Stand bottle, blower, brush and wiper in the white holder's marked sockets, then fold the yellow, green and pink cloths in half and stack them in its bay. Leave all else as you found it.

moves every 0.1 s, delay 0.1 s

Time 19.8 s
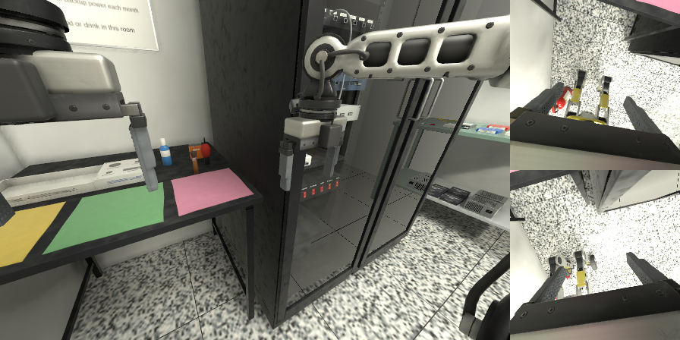C525 R533548333500600500588500548110e596496298 L462530289500600500588500548110e414488236 E471525

hold
E510507
E535524
E564544
E582557
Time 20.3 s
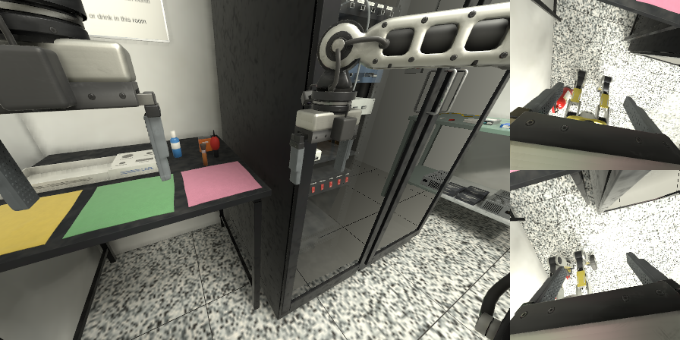C529 R542547331500600500591500541110e602494290 L467529293500600500591500541110e415486244 E476529

E580556
E556540
hold
hold
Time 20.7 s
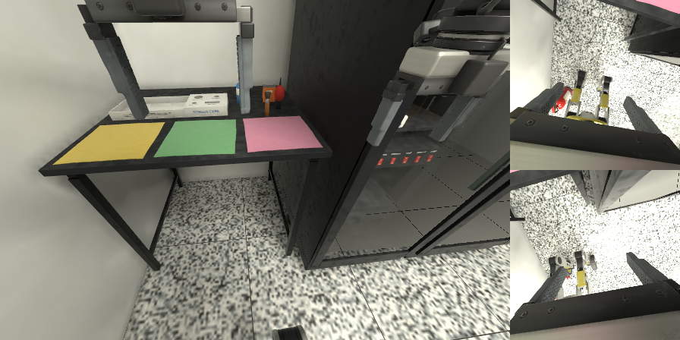C541 R572542316500600500599500511110e616490259 L488524303500600500599500511110e425482272 E494541

hold
hold
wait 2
R505500494501500500497 L498502502500499500500
R512501487502500500488 L497503505500498500496
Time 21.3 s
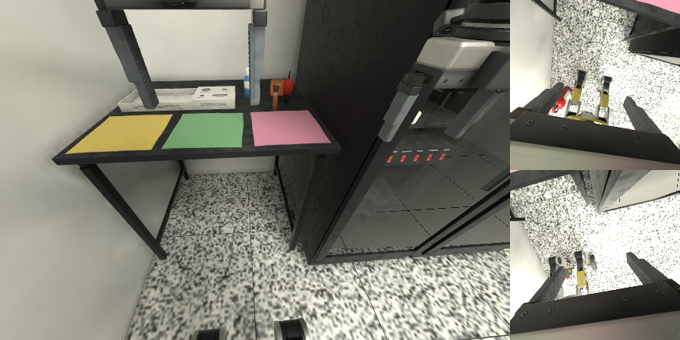C542 R574542314500600500600500509110e618490255 L490524303500600500600500509110e425481273 E495542

R523501477503500500500 L495505509500496500500
R530501469504500501492 L493507512500495500495
R529502468504500501500 L492508513500495500500
R526502471504500500500 L492508514500494500500
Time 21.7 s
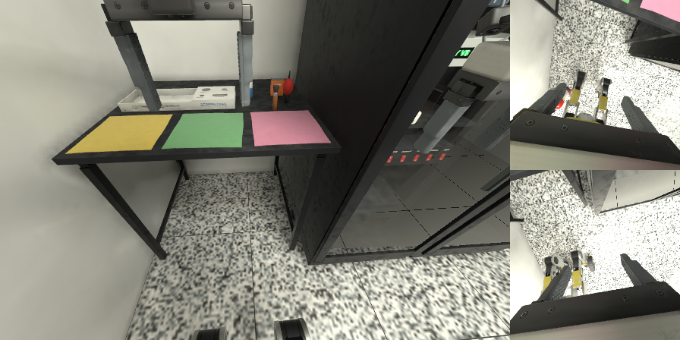C542 R583542305499600505600500509090e627502246 L488526307500600500599500514101e424483274 E495542

R522502476503500499491 L492508514500494500495
R514501485e508538501 L494506509
R508501492500500499500e502508493 L496503505500498500500
R506500493e502498486 L497502503
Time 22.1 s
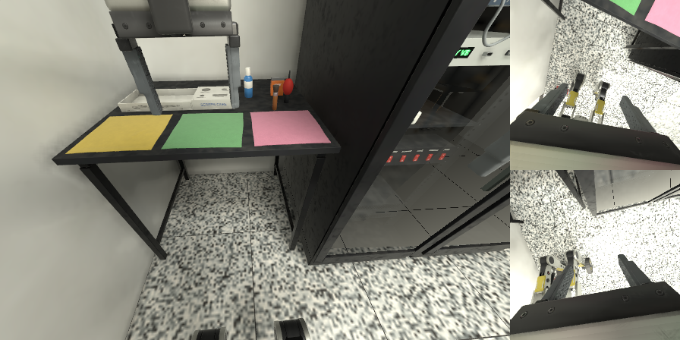C542 R592543295499599511600500509081e634526244 L485529312500600499598500522096e423485276 E495542

R506501493500500500500e500493483 L499502503500499500500
R505501494e500489478 L499502503500499500500
R505501494501500500500e498486475 L498502503500498500500
R506500494e497487477 L498502503
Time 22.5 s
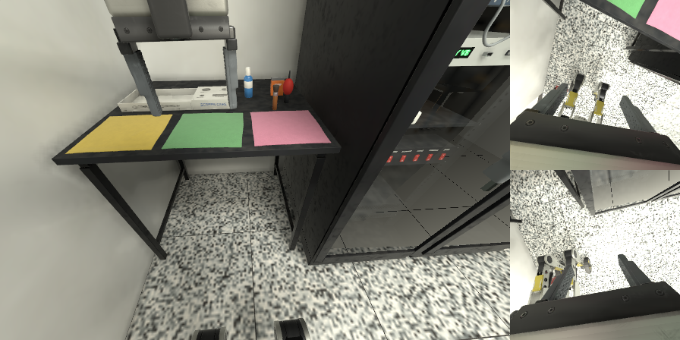C542 R594543292499599511600500509081e634523237 L484530313500600499597500523096e423485276 E495542

R506500494501500500500 L498502503501499500500
R505500495 L498502504501499500500
R505500494501500500500 L498502504500498500500
R505500495 L498502503
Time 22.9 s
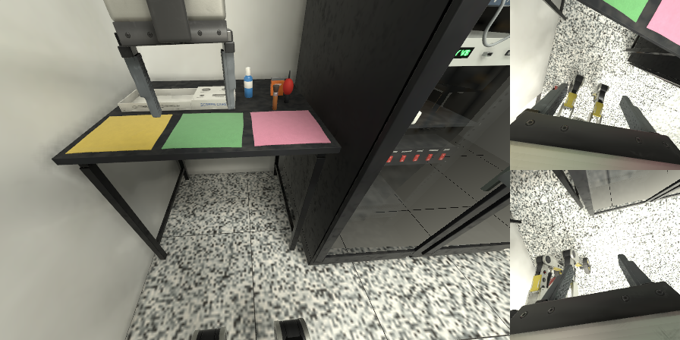C542 R597543289499599512600500509081e633519226 L483531315500600500597500526096e422486277 E495542

R505500495501500500500 L498502503500499500500
R507500492501500500491 L497503505500498500495
R518501481503500500500 L493507511500495500500
R526501473505500500485 L489511518500492500495
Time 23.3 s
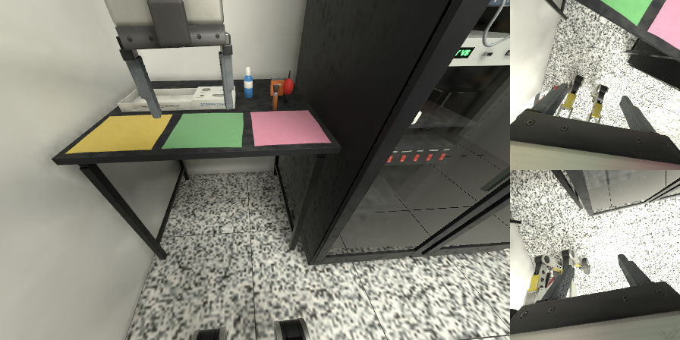C542 R599543286499599514600500509081e632518221 L482532317500600500596500528091e422487277 E495542

R512501489506501501500 L487512521500491500500e500505504
R491501514506501501500 L486513523500491500494e500505504
R477501532505501500500 L486514523500491500500
R470500538504501500500 L487513521500491501495
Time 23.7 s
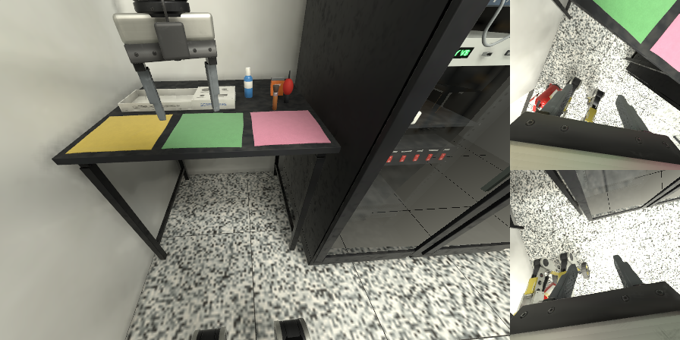C542 R603544283498597523600500508066e628520209 L476537326501600500591500541080e421489279 E495542

R472500535503501500500 L489511519500493501500
R477500529503501500500 L491509516501494500500
R479500526503500500500 L491509514501494500495
R482501524502500501500e498543570 L492508512500495500500
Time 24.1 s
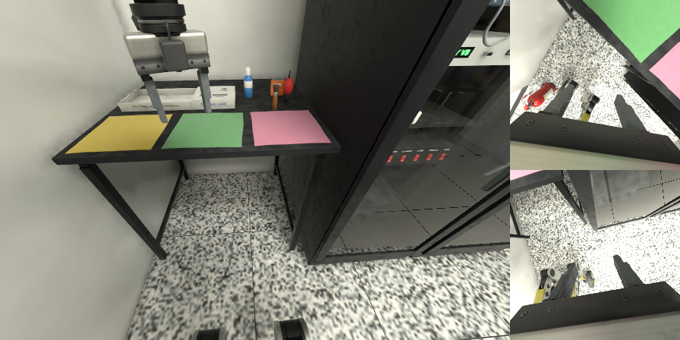C542 R592544298499596527600499507066e634523233 L471542334500600500586500551075e422493282 E495542

R484501523502501501500e492532557 L494507512500495500500e501502503
R484499522e490512540 L494506511500495500500e502503503
R484499521502500500500e490503532 L493506510500496500495
R480500529503500500500e487502535 L491509514500494500500
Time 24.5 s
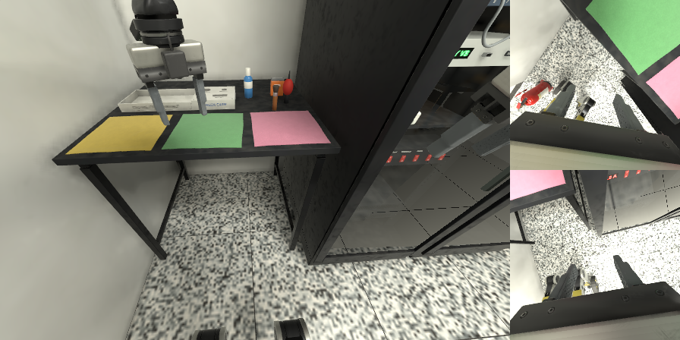C542 R584544308498595530600500506066e632536259 L468546339500600500582500558070e422495284 E495542

R475500539503501500500e482499541 L488512519500492500495
R472500544503501500500 L486513522500491500500
R473500546504500500500 L487513522501491500495
R474500546504500501500 L487513522501491500500
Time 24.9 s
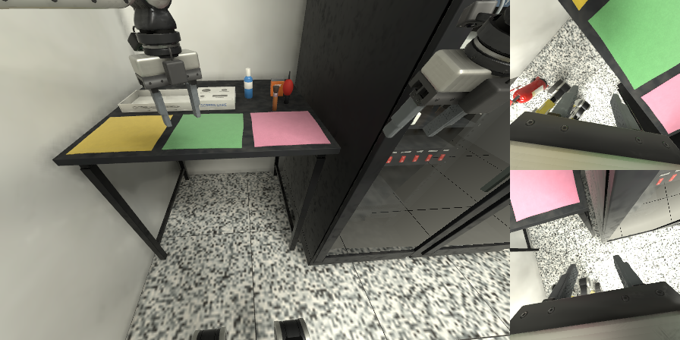C542 R572544327499594534600499505066e620537281 L462552348500600499573500568055e424500288 E495542

R474500546504501501500 L486514522500491500494
R474500546504501500500 L487514522500491500500
R475500546505501500500 L487513522501491500495
R475500546505501500500 L487512521501491500500
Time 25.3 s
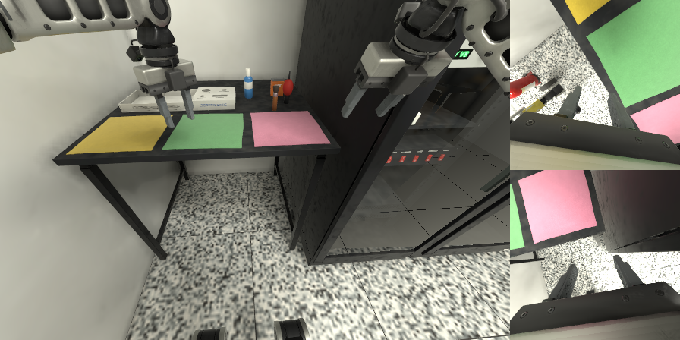C542 R562544345499592539600500504066e611537292 L457557357500600499564500577049e427505292 E495542

R474500547504501501500 L488512521500492500500
R475500546504500501500 L490511518500493501500
R477500544504500500500 L492509514500494501496
R481500534504500500500e488467504 L494505510501496500500
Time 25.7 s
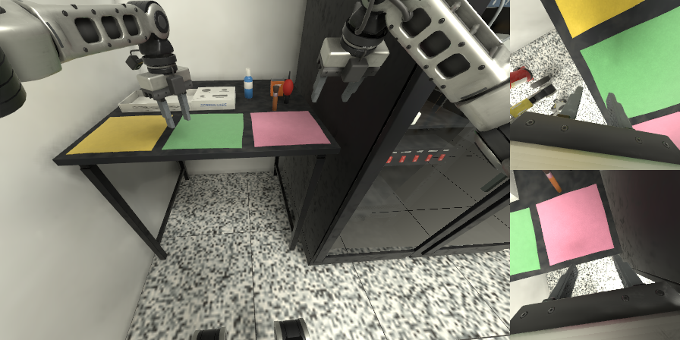C542 R549544367499590544600499502066e593533304 L451563367500600499553500585040e436514297 E495542

R487500523503500501500 L495504507501497500500
R497499512 L497501504
R498501505 L500501502
hold
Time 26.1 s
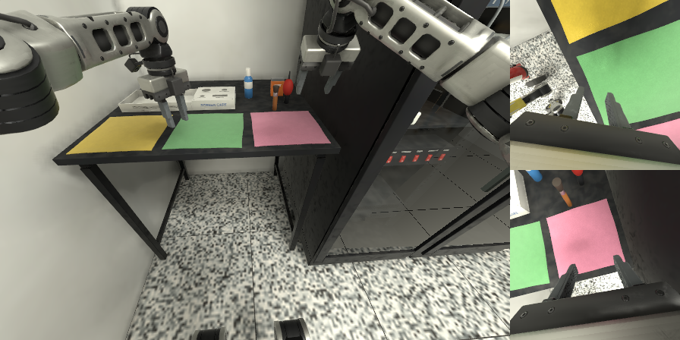C542 R544544376500588547600499502066e591525304 L449564369500600500550500587040e439516298 E495542

L500500500500500500500
L500500500
hold
B500500508
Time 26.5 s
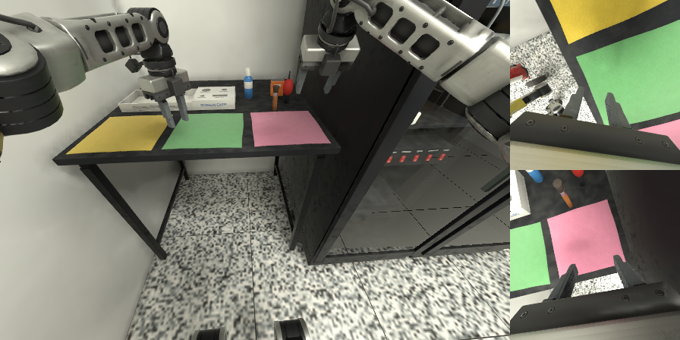C542 R544544376499588547600500502066e591525304 L450564369500600500550500587040e439516298 E495542

B500500525
L498500500 B500500542
R498500500 B500500550
B500500547
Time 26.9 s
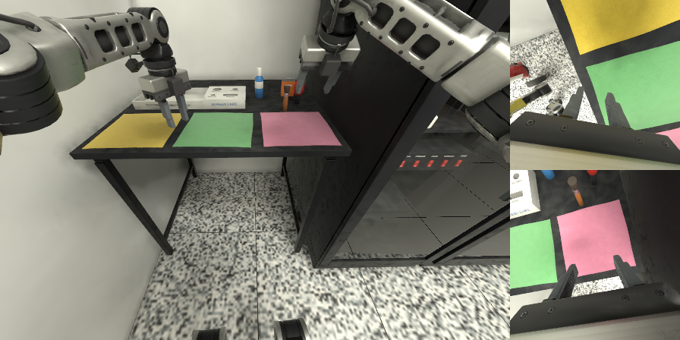C542 R544544376499588547600500502066e591525304 L449564369500600500550500587040e439516298 E495542

B500500534
B500500516
R502500500 L502500500 B505500505
B515500505
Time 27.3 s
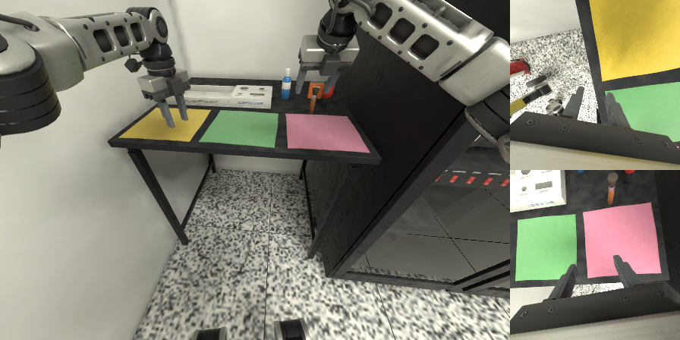C542 R544544376499588547600500502066e591525304 L449564369500600500550500587040e439516298 E495542

B527500510
B537501516
B546501520
R499501501 L499501500 B554501523
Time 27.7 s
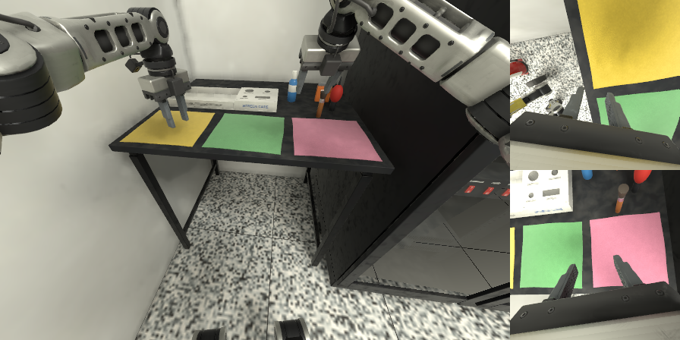C542 R545543376499588547600500502066e591525304 L450564369500600500550500587040e439516298 E495542

B559501526
B562502527
B564502528
B563501528
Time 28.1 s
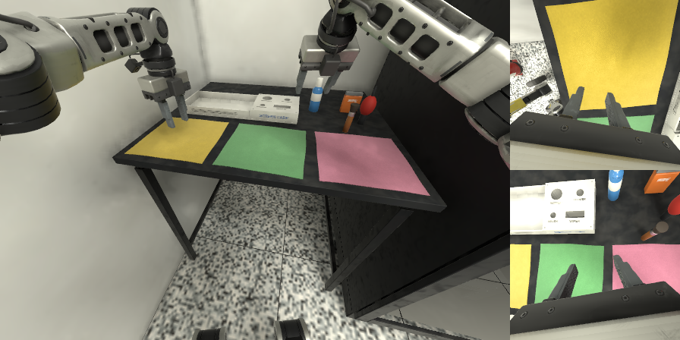C542 R544544376499588547600500502066e591525304 L449564369500600500550500587040e438516298 E495542

L500500500 B561501527
B556501524
B549501521
B541501518
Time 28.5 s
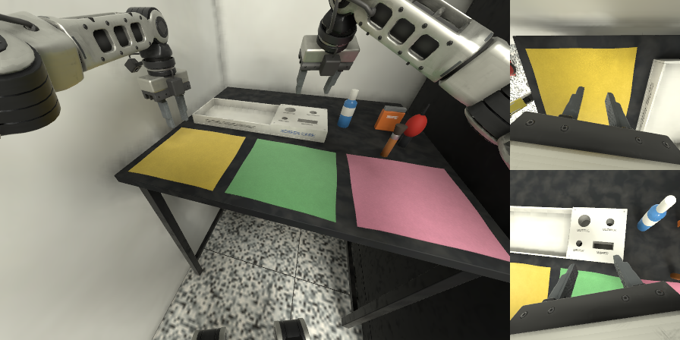C542 R544544376499588547600500502066e591525304 L449564369500600500550500587040e438516298 E495542

R501499499 L501499500 B532501514
B521501509
B510500504
hold
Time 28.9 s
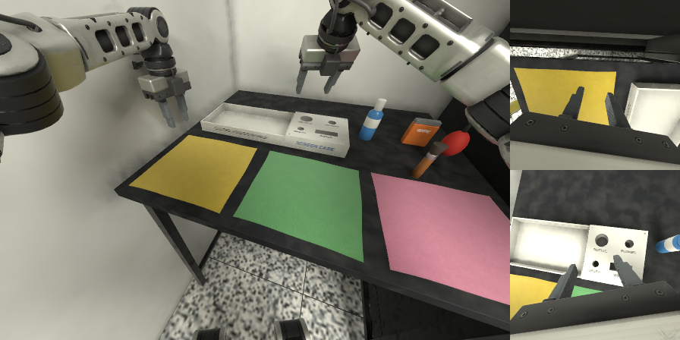C542 R545544376499588547600500502066e591525304 L450565369500600500550500587040e439516298 E495542

hold
hold
hold
R500500500
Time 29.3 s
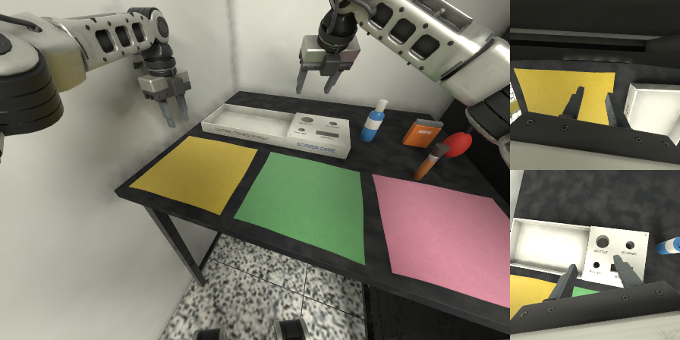C542 R545544376499588547600500502066e591525304 L450564369500600500550500587040e439516298 E495542

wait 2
R507500499500502500500
R517501498500503500500
R531502497500506500500
R542502496500508500500
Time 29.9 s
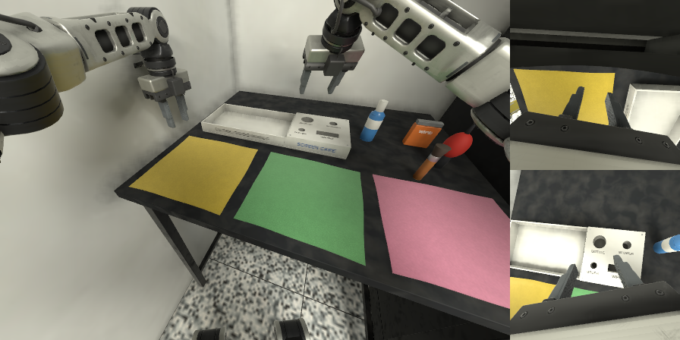C542 R548544376500588547600500500066e594526303 L450564369500600500550500587040e439516298 E495542

R547502495500510500500
R549503495500510500500
R550503495500510500500
R550502494500510500500
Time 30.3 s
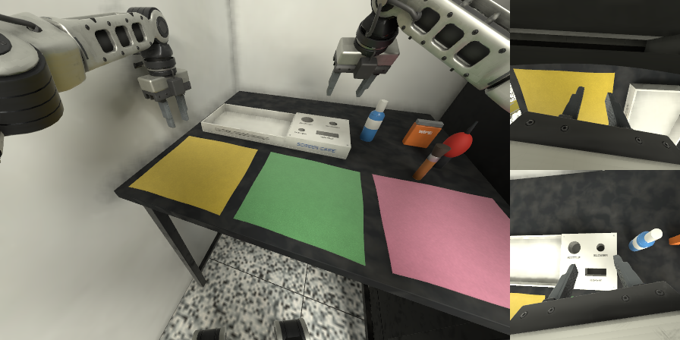C542 R571545374508588547599500484066e607528295 L450564369500600500550500587040e439516298 E495542

R548502494500510500500
R544502495500510500500
R534502497500507500500
R521501498500504499500
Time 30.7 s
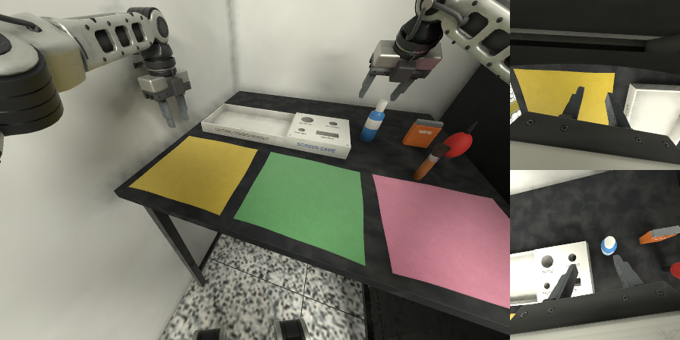C542 R590546371514588545595500470066e613528289 L450564369500600500550500587040e439516298 E495542

R510500499499502499500
hold
R500500500500500500500
hold
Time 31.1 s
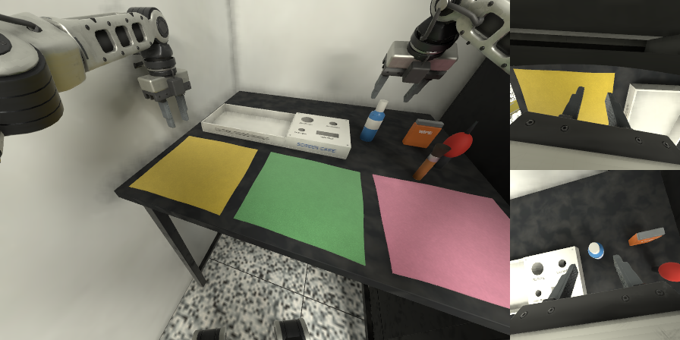C542 R595546371516588544594500467066e614528288 L450564369500600500550500587040e439516298 E495542

R500501501
R501507504
R503516508
R506528514
R507537519
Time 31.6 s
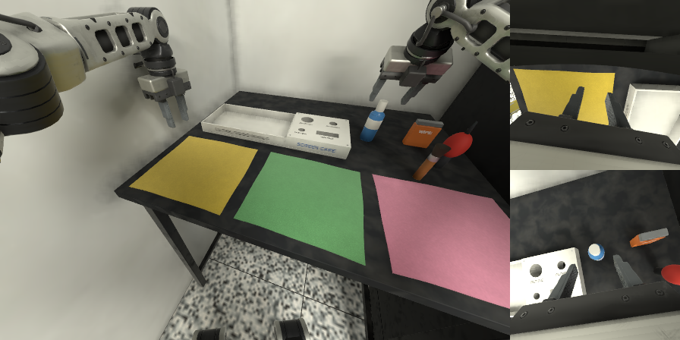C542 R597551374516588544594500467066e614531288 L450564369500600500550500587040e439516298 E495542

R507535519501500500500
R506528515
R504520511
R503514507
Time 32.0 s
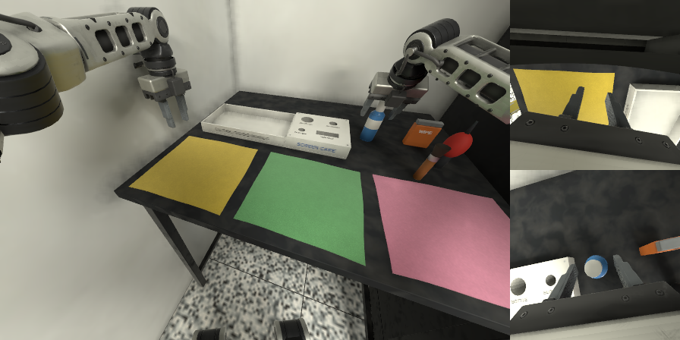C542 R599564380516588545594500467066e613535290 L450564369500600500550500587040e439516298 E495542

R501507504
R500502501
hold
R500500500500501500460
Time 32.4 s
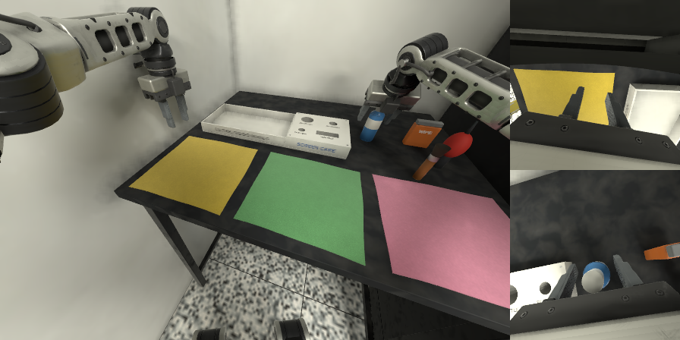C542 R600568382516588545594500467066e612536291 L450564369500600500550500587040e439516298 E495542

R500500500500501500460
R500500500500500500460
R500500500500499500482
hold
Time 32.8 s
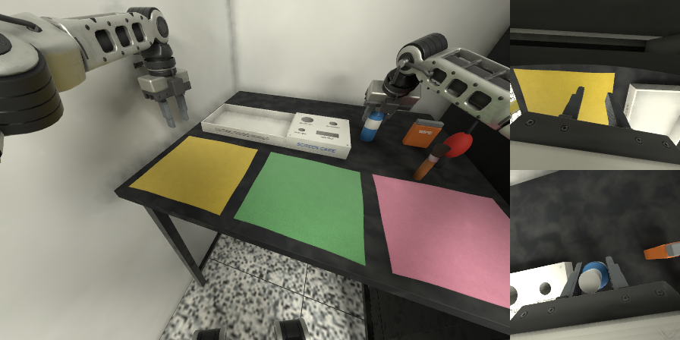C542 R600568382516588545594500466039e612536291 L450564369500600500550500587040e439516298 E495542

hold
hold
hold
R500492500
R500483500
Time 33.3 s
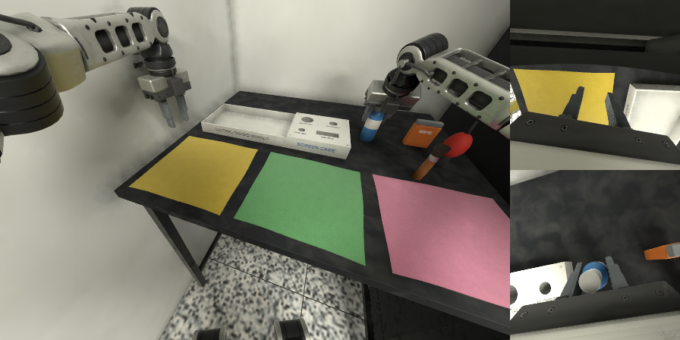C542 R600568382516588545594500467039e612536291 L450564369500600500550500587040e439516298 E495542

R499471500
R496464501
R483468504500499500500
R469479508500497500500
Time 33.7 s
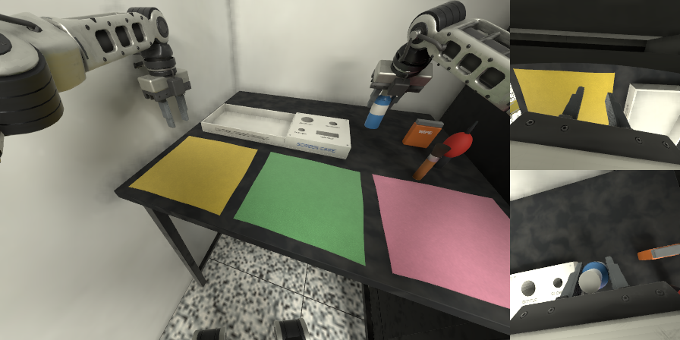C542 R598555383516588545594500467039e610531292 L450564369500600500550500587040e439516298 E495542

R459490511500496500500
R453496513500495500500
R451499513500495500500
R451500513501495500500
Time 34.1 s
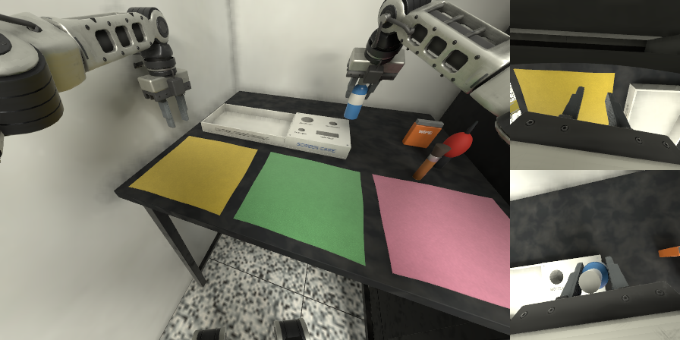C542 R577551389512588545597500474039e597527301 L450564369500600500550500587040e439516298 E495542

R451500513501495500500
R452499513500495500500
R458500511500496500500
R466503509500497500500
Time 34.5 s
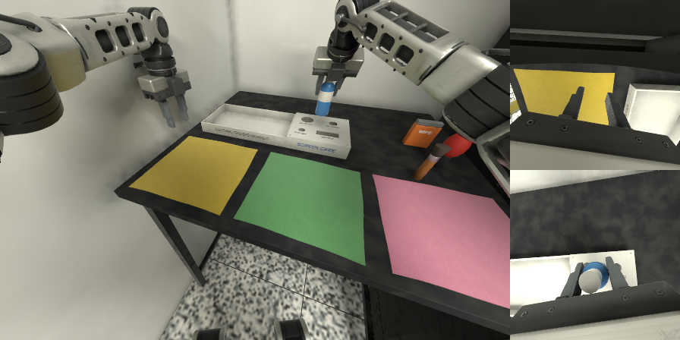C542 R558551394509588546598500481039e585526306 L450564369500600500550500587040e439516298 E495542

R480509505500498500500
R492512502
R499510500
R500504500
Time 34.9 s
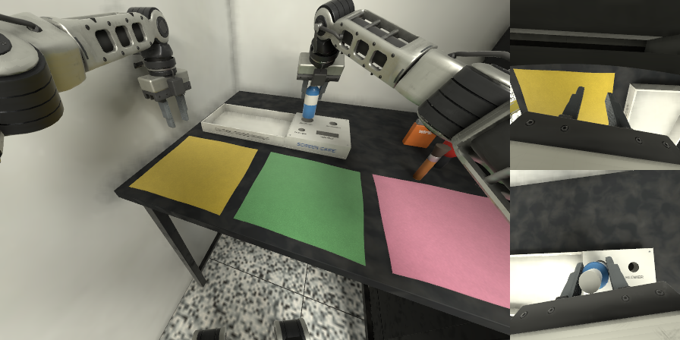C542 R551555396508588546598500483039e578526309 L450564369500600500550500587040e439516298 E495542

R500501500
hold
hold
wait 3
R501500500501500501500
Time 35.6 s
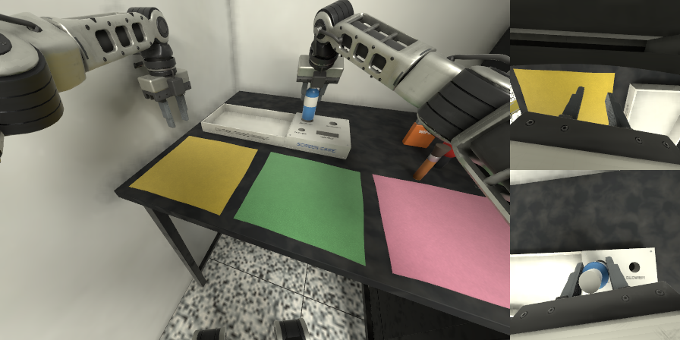C542 R551556396508588546598500483039e578527309 L450564369500600500550500587040e439516298 E495542

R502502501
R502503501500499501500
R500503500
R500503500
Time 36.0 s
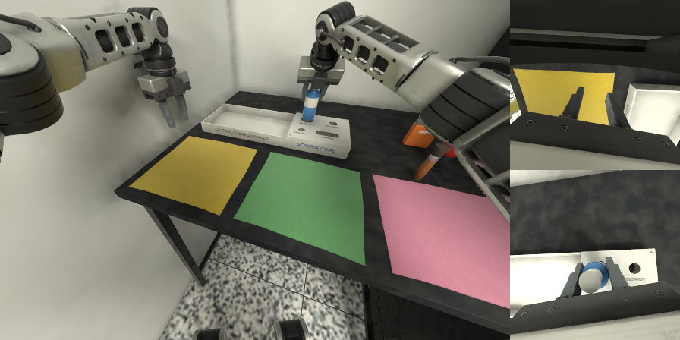C542 R551557396507588547599501483039e579528308 L450564369500600500550500587040e439516298 E495542

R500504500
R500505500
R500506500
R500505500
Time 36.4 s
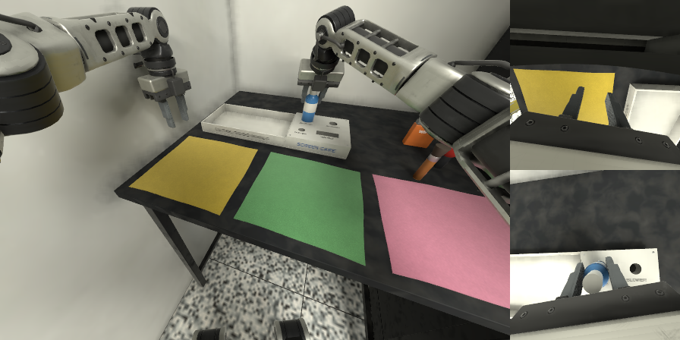C542 R551559396507588547599501483039e580529308 L450564369500600500550500587040e439516298 E495542

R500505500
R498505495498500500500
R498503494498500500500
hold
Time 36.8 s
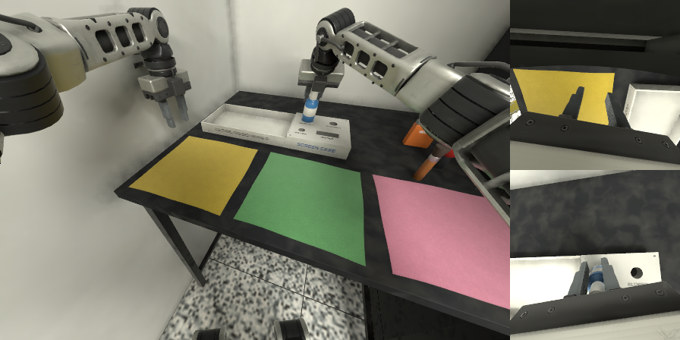C542 R552558398507587549599502483023e580529308 L450564369500600500550500587040e439516298 E495542

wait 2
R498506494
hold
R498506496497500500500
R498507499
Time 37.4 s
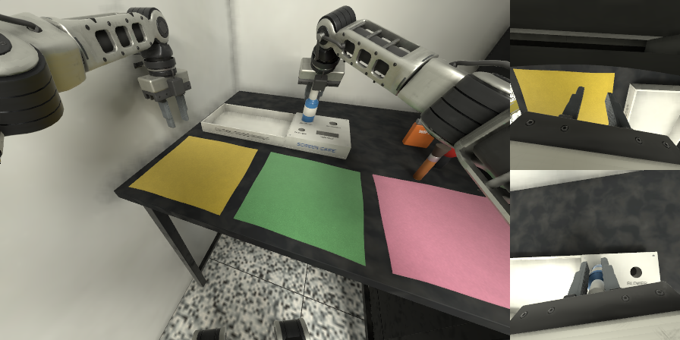C542 R552557397507586550599502483023e580529308 L450564369500600500550500587040e439516298 E495542

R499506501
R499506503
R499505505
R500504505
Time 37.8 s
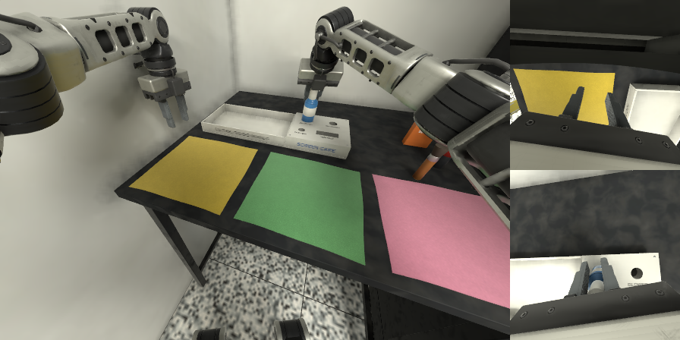C542 R552558399507587548599502483022e578528309 L450564369500600500550500587040e439516298 E495542

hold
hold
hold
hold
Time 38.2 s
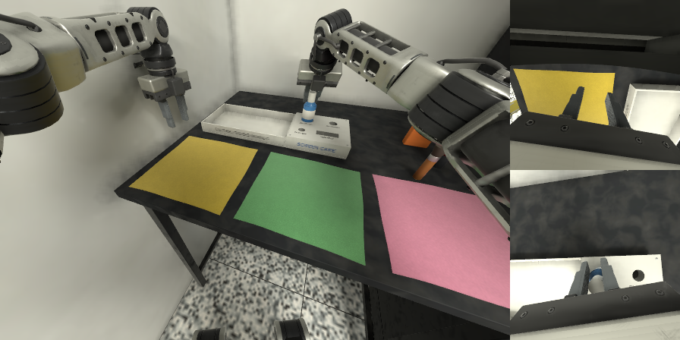C542 R552559400507588548599502483021e576528309 L450564369500600500550500587040e439516298 E495542

R500500500500500500534
hold
hold
hold
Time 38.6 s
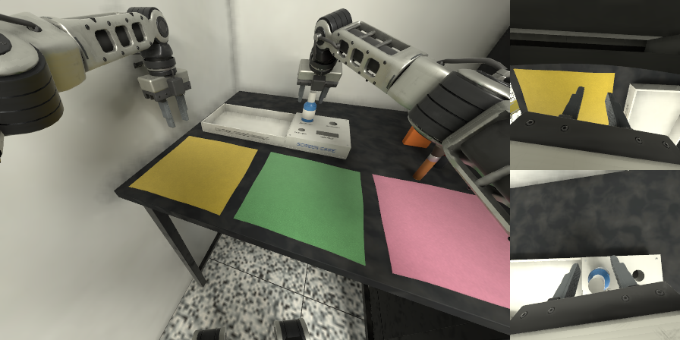C542 R552559400507588548599502483055e576528309 L450564369500600500550500587040e439516298 E495542

hold
R500493500
R500485500
R504474497500502500500
R510466493500506500503
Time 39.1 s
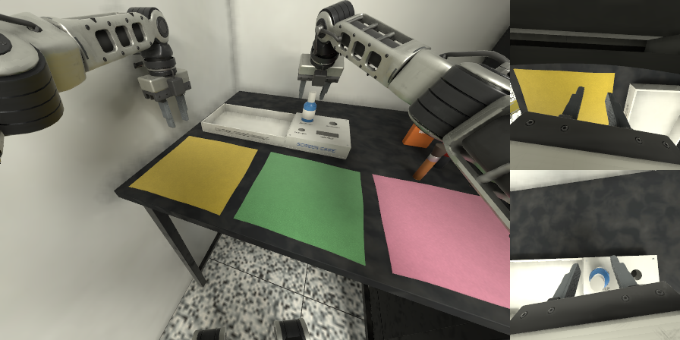C542 R552554400507588548598502483055e575526309 L450564369500600500550500587040e439516298 E495542

R522474484500514500500
R535489475500522500500
R543498470499526500500
R544500468499527500503
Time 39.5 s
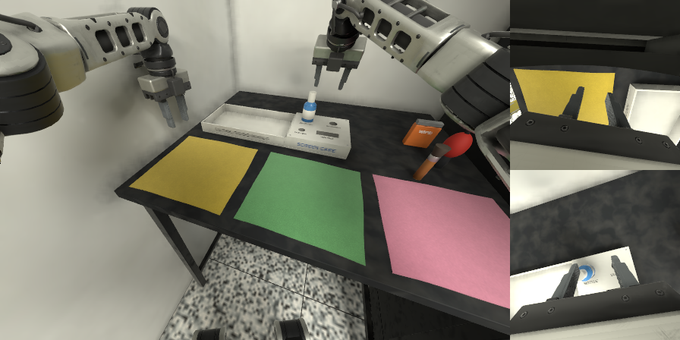C542 R564545391518588544591502459058e582522307 L450564369500600500550500587040e439516298 E495542

R543501468499527500500
R543501468499527500500
R543500468499527500500
R543500467499527500504
